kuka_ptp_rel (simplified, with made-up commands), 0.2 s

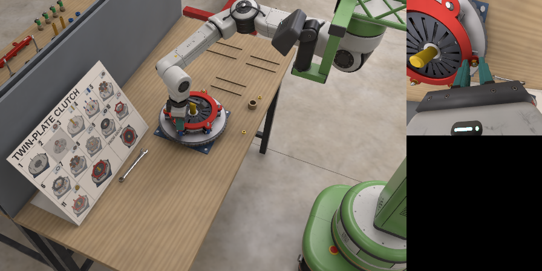R joints 13 89 -109 76 -86 71 -138, 819 243 110, 0 0 -100, -34 94 0, 23. Torso joints 495. Base. Camera 345 1072 1250, 26 -56 -79, -91 -42 0

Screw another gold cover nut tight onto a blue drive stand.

PTP_REL {A1 0.00, A2 -0.08, A3 0.24, A4 0.06, A5 -0.14, A6 0.18, A7 -10.43}
GRIP(0.0)
